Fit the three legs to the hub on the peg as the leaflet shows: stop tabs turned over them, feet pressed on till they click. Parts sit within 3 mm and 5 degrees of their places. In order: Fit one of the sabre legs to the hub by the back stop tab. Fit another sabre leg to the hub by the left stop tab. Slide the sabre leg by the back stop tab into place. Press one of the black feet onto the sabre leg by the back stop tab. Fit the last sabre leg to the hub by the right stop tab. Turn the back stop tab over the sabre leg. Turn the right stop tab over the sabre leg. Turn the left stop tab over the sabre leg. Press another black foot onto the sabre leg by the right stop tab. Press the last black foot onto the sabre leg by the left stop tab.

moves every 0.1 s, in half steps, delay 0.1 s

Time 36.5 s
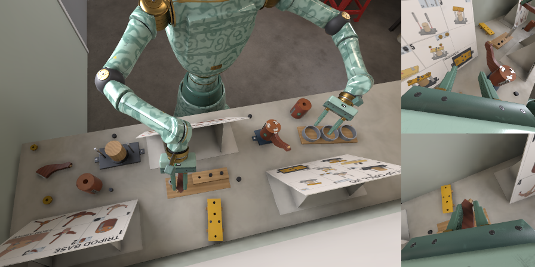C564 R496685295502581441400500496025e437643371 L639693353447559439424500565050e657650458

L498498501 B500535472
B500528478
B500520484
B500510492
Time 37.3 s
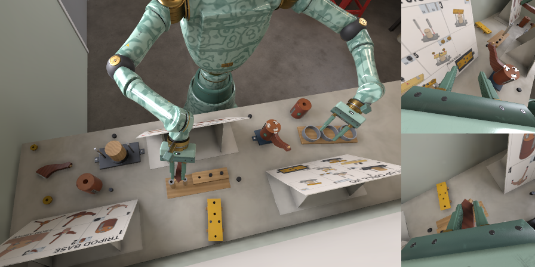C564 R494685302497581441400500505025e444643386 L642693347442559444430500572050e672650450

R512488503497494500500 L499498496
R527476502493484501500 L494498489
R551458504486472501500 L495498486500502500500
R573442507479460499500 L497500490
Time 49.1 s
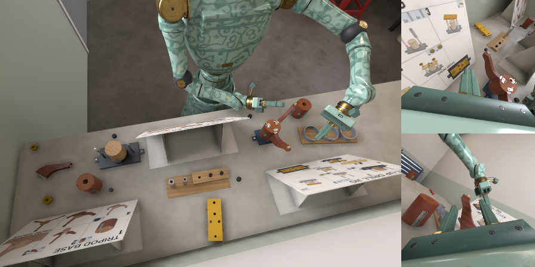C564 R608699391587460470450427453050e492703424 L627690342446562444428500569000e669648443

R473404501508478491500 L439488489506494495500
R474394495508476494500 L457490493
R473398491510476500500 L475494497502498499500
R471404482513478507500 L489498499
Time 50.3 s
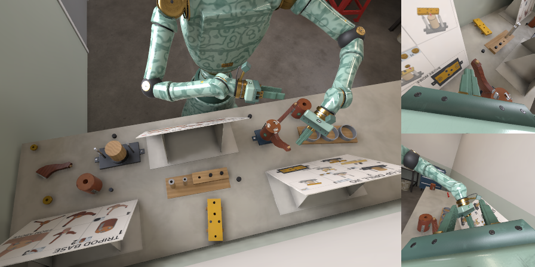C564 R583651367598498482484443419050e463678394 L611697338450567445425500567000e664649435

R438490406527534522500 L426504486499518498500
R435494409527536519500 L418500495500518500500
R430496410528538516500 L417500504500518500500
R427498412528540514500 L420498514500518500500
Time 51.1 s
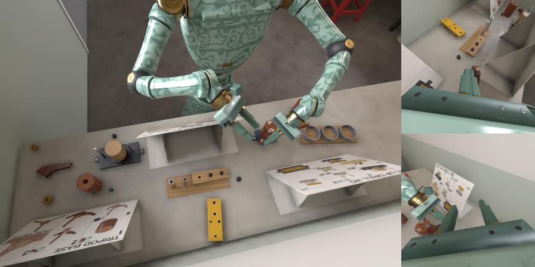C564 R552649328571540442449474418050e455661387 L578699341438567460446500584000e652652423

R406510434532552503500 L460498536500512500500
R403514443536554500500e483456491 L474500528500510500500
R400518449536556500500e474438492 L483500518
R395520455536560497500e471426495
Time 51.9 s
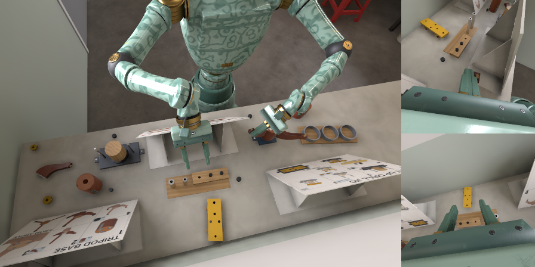C564 R508657304515576437401507485050e446638384 L568699349434567466455500589000e651653422

R399538507536576495500e506460495
R409544517535574496500e511470494
R423544521532568498500e517480489
R445532520526550500500
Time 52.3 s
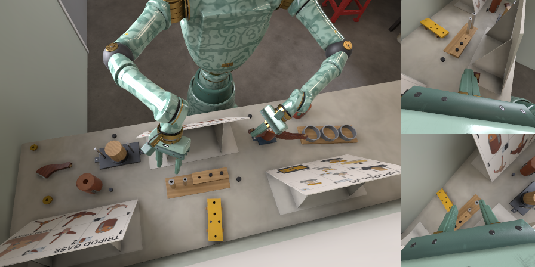C564 R485666305488591460410507543050e447628383 L568699349434567466455500589000e651653422

R470518513516528501500
R488508507506512501500
hold
R500500500500500500500
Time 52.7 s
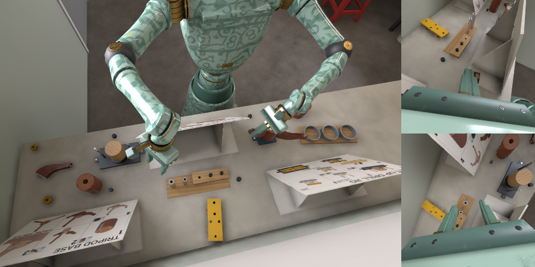C564 R477671308480595476425500566050e449627382 L568699349434567466455500589000e651653422

hold
hold
hold
R501510502 L500488500
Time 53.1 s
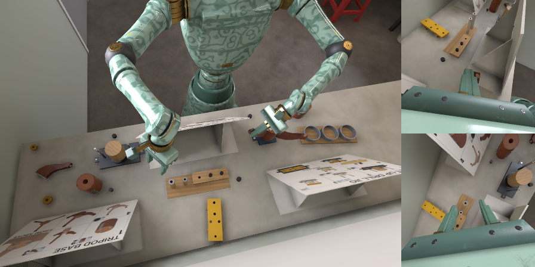C564 R477671308480595476425500566050e449627382 L568699349434567466455500589000e651653422

R501526502 L502476499
R498548501 L510462500
R498562501 L521452504500502497540
R500558500 L541454514502504493540
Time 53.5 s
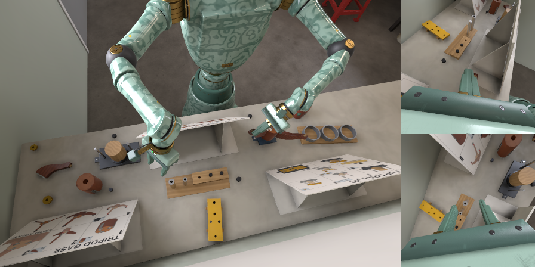C564 R477677308480595476425500566050e449630382 L569694349434567466455500589000e652650422

R501542502 L561464521503506490540
R501522502 L576472530504510489516e538462533
L586476532506510488500
L587478534505510486500
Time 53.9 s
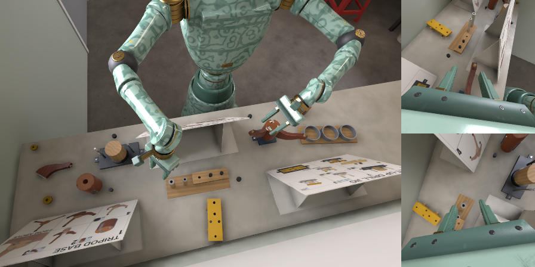C564 R477687308480595477425500566050e449635383 L581686353437572470459501591050e659643427

L588480536505510486500
L587480534506510488500
L582480530504510489500
R500498503 L566482527503508490500
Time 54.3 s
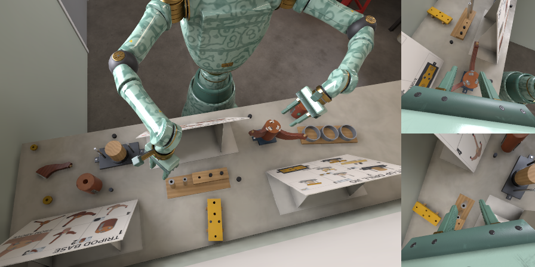C564 R477687308480595476425500566050e449635383 L601681360442578477465502594050e667636436

L547488519504506492500
L525494509
L508498504500502497500
hold
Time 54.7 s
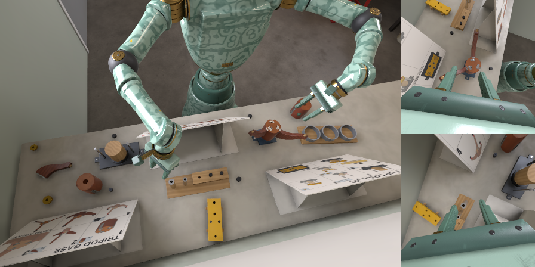C564 R477687308480595476425500566050e449635383 L611678364445581481469502595050e670633440

hold
hold
B502497495
B505492487
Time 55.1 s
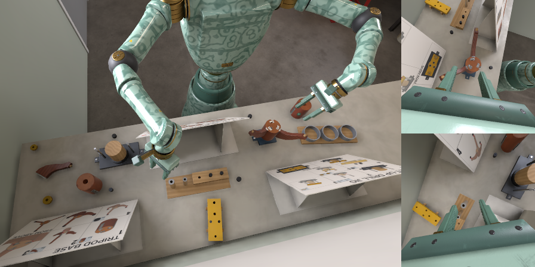C564 R477687308480595476425500566050e449635383 L612678364446582481470502595050e670633441

B509486479
B512481470
B515476463
B517472458
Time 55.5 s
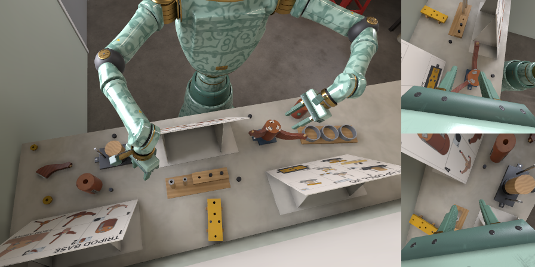C564 R457687308478595478430500572050e438635384 L596678353444582485478502597050e662633428

B518469454
B520467449
B520466448
B520467449
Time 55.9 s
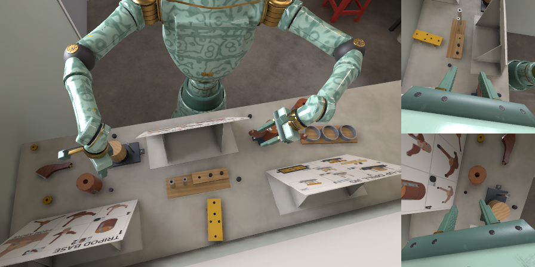C564 R420687311475595481441500581050e413635389 L564678335443582494492502600050e641633400

B520468451
B518471455
R501498502501500502500 B516474460
B513478467
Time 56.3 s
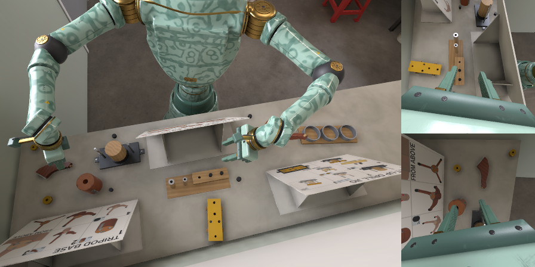C564 R384688319473595485454500589050e388635398 L530678322443582502507502600050e615633375

B510483475
B507489484
B503496493
hold
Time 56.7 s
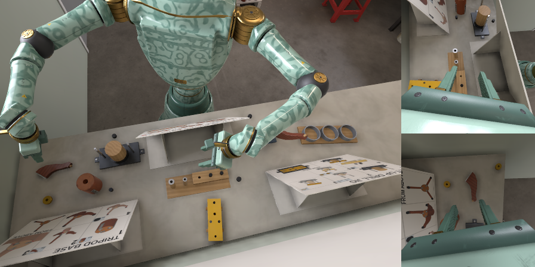C564 R368688324472595488460500592050e375635404 L514678318443582506513502599050e600633363

hold
hold
hold
R498512501 L510510500499502498500
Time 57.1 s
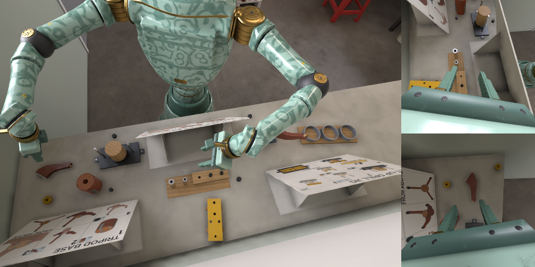C564 R368687325471595488460500592050e375635404 L514678318443582506513502599050e600633362

R500526503 L524522499499502496500
R498550504 L543542497501504494500
R495570506 L558558496499506493500
R493582508500502500500 L566568494497508490500
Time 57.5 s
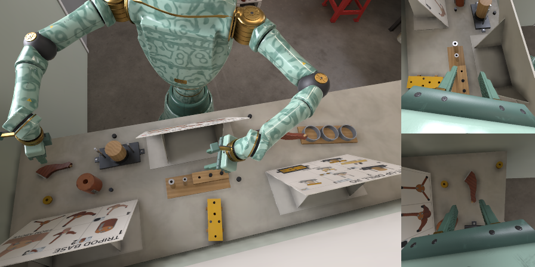C564 R368696325471595488460499592050e375638404 L521685317446584507516502599050e601634364

R493582508 L571570493499508488500
R495584506 L572570492499508488500
R495584506 L572570495499508488500
R496580505 L571570493499508488500
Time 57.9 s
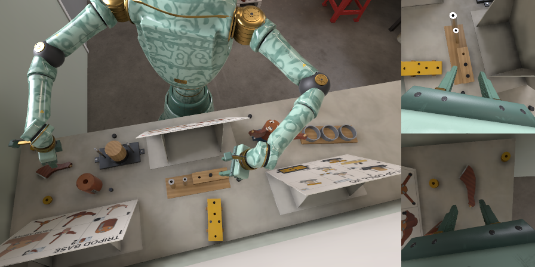C564 R367715327472595489461499592050e377648404 L537701316453588509523502597050e605638367

R498572504 L571572493499508488500
R498550501 L568570493497508490500
R498528501 L562568495498508491500
R501512502 L546564497499506493500
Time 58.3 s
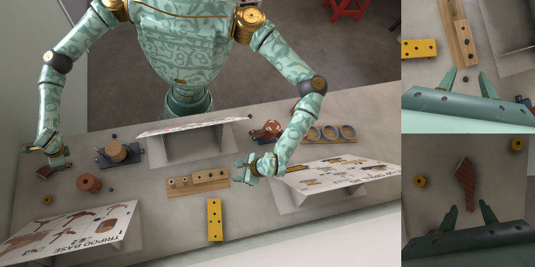C564 R366729327472595488461500592050e381656404 L553717314461591511529501596050e606642368

L529560498498502494500
L512544499
L503524500
L500510500
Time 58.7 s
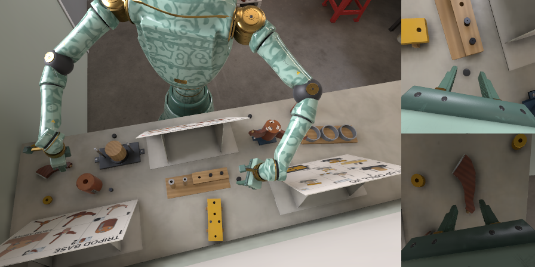C564 R366730327472595488461500592050e381657403 L558729314464593511531500595050e604647368

hold
R500498500500502500500
hold
hold
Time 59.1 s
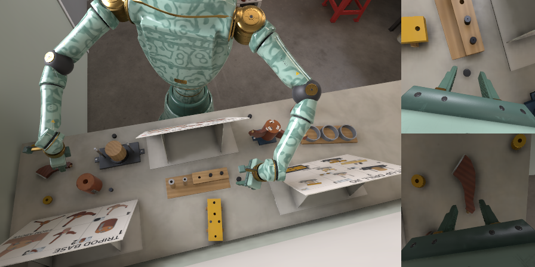C564 R366730327472595488461500592050e381656403 L558730314464593511531500595050e603648368

hold
L501508502
L501516502
L498526501
L498532501
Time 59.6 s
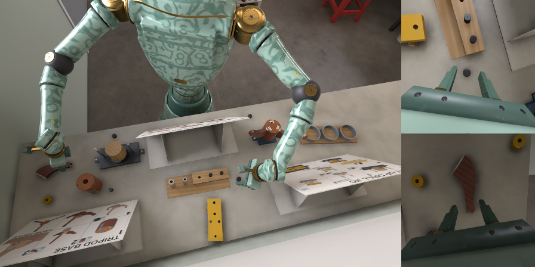C564 R366730327472595488461500592050e381656403 L558731314464593511531500595050e603649368

L498526501500500500500
L498516501
L500508500
hold
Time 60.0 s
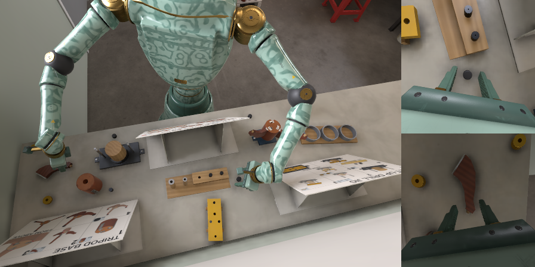C564 R366730327472595488461500592050e381656403 L558737314464593511531500595050e600652367

hold
L501498502500500500460
L501498502500500500460
L500498500500500500468
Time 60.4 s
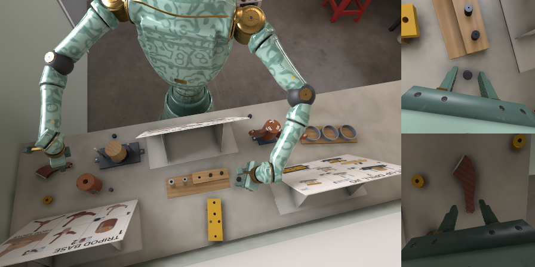C564 R366730327472595488461500592050e381656403 L558738314464593511531500595032e600652367

hold
hold
L501500502
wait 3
L500488500
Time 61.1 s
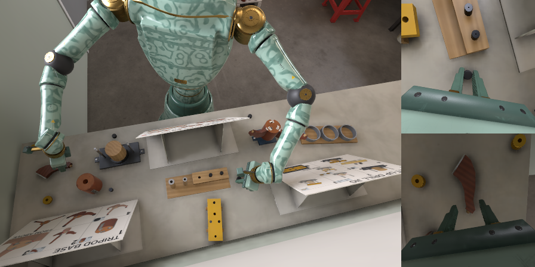C564 R366730327472595488461500592050e381656403 L558738314464593511531500595019e600652367

L501476502
L501458504501498502500
L499440508502496506500
L500428520504492515500
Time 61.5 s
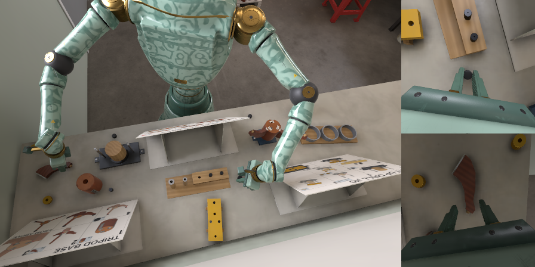C564 R366730327472595488461500592050e381656403 L558732314464593511530500595019e603649368

L502420532504486522500
L504416538505482529500
L502416542507480532500
L501420540507480532500
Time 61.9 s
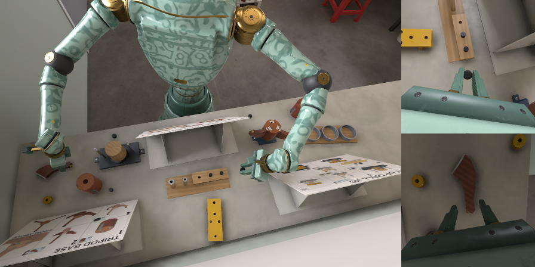C564 R366730327472595488461500592050e381656403 L558715320450586509520502598019e614643377

L503426536506482528500
L502448526504486522500
L501470514503492513500
L499486506
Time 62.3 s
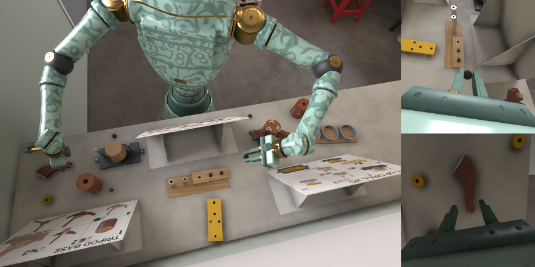C564 R366730327472595488461500592050e381656403 L559700327433574504506501600019e622638388

L500496503501500502500
hold
hold
hold
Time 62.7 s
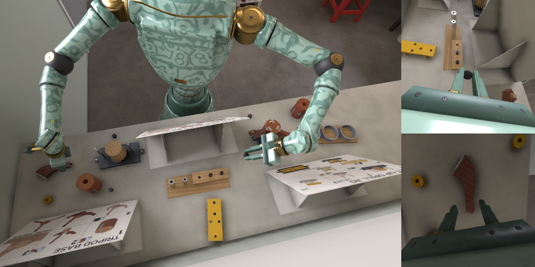C564 R366730327472595488461500592050e381656403 L559699328431572504505500600019e623638390

R501504502
R501510502 L500498500
R502520503
R505526504
R505526504
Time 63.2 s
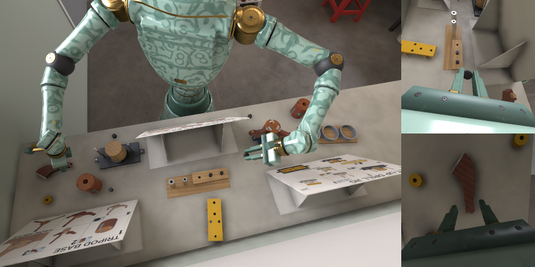C564 R367732327472595488461500592050e382658403 L559698328431572504505500600019e623638390

R502522503
R501516502
R501510502
hold
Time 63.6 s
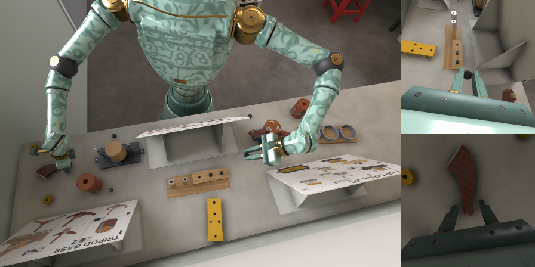C564 R367738328472595489461500592050e384660403 L559698328431572504505500600019e623638390

R501500502500498500500
R500498500500498500460
R500498500500500500460
R500498500500500500460
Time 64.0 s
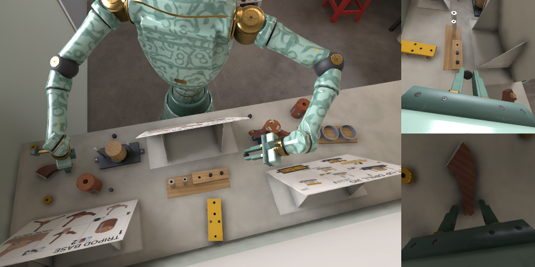C564 R367738328472595488461500592050e384661403 L559698328431572504505500600019e623638390

R500500500500500500474
hold
hold
R500500503
hold
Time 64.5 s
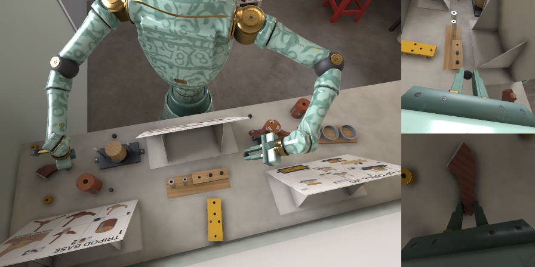C564 R367738328472595488461500592025e384661402 L559698328431572504505500600019e623638390

hold
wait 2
R500488500 L488492501
R501474502 L476484501500498503500
R505452504499500498500 L456474499499496506500
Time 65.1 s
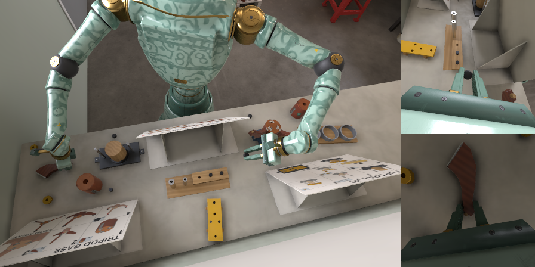C564 R367737328472595488461500592025e384660403 L558698328431572504505500600019e623638389

R513432510498500494500 L438464498499496506500e492492483
R527422519497498490500 L428456498499498506500
R542420531496496485500 L423454499501498507500
R553420540497496480500 L426456499501496507500
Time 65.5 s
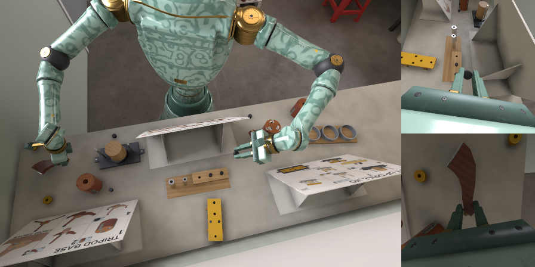C564 R371724330475596486460503592025e376654408 L545691327428569502503500600019e621637386

R560422542496496475500 L429456499499496508500
R564428544496496475500 L443466498
R565428545494494476500 L459476499500498503500
R569428547495494474500 L480486500500498503500
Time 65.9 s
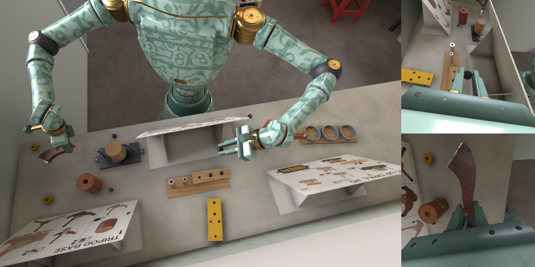C564 R383707339491598482459513590025e368647419 L530682327425566500500500600019e618637381

R572430551494494472500 L496494501
R575434551494494472500
R576438553495494471500
R577444554494494469500
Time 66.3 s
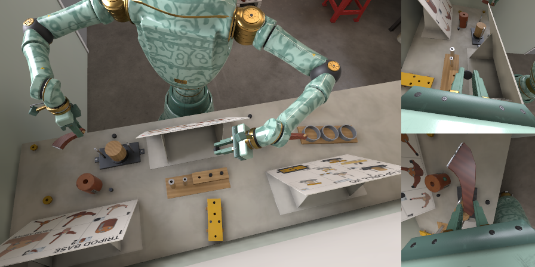C564 R399692350511597477459526587025e363644429 L527680326424565499499500600019e617637380

R580446557491494469500
R582454558493492468500
R581462556494492469500
R565474545493494475500
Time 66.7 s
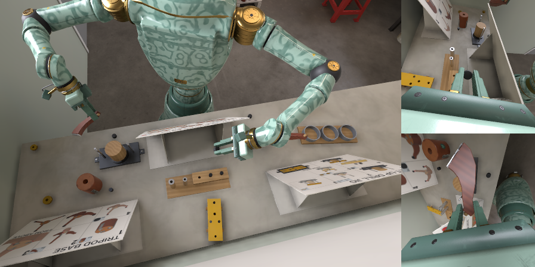C564 R416681362534590472462540584025e360642438 L527680326424565499499500600019e617637380

R547486535495496481500
R526492520499498488500
hold
hold
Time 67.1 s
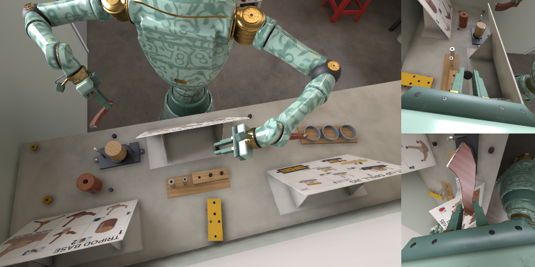C564 R427677370547584471466547581025e359641444 L527680326424565499499500600019e617637380

R500500500
hold
hold
B500501500
B498503500
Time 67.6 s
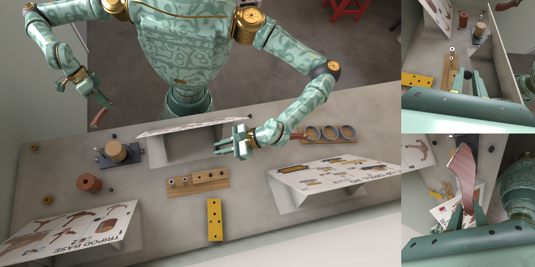C564 R427677370547583471466547581025e359641444 L527680326424565499499500600019e617637380

L501500502 B495507500
B493511500
B491514500
B489518500
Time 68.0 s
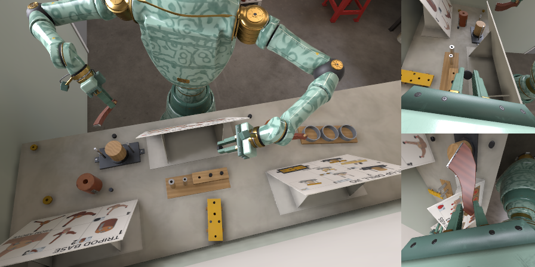C564 R431677371547583471466547581025e362641445 L531680328424565499499500600019e620637381

B487521500
B484525500
B482529500
B481531500
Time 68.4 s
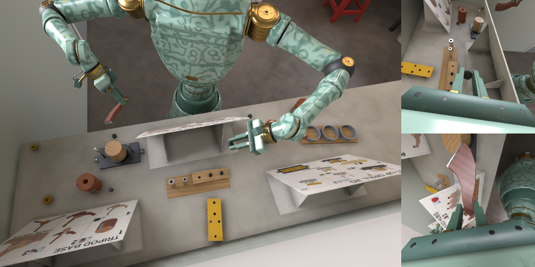C564 R442677375547583471466547581025e373641449 L542680332424565499499500600019e631637385

B479533500
B477535500
B476538500
B475540500
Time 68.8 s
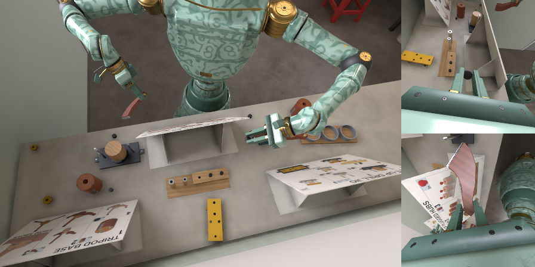C564 R459677381547583471466547581025e389641455 L559680338424565499499500600019e647637391

B474541500
B473543500
B473543499
B472544500
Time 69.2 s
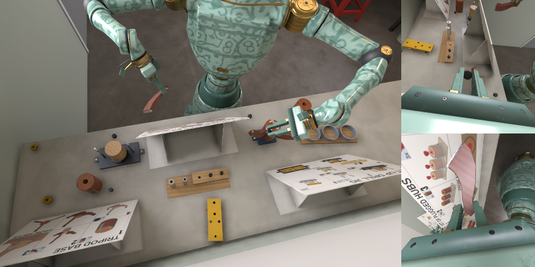C564 R480677389547583471466547581025e410641462 L580680346424565499499500600019e668637398

B471546500
B472545500
B472545500
B473544500
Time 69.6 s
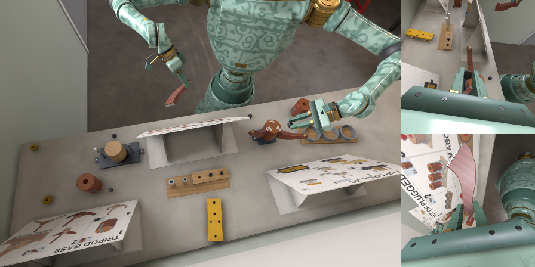C564 R503677397547583471466547581025e432641470 L603680354424565499499500600019e690637406

B473543500
B473542500
B475540500
B476539500
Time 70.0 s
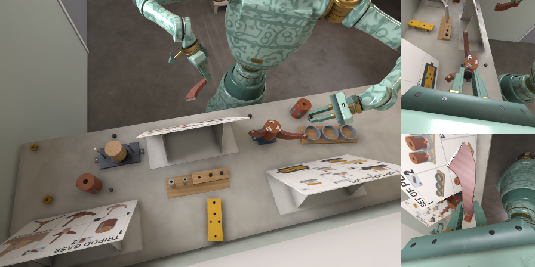C564 R524677404547583471466547581025e453641478 L624680361424565499499500600019e711637413

B477536500
B478534500
B480531500
B482529500
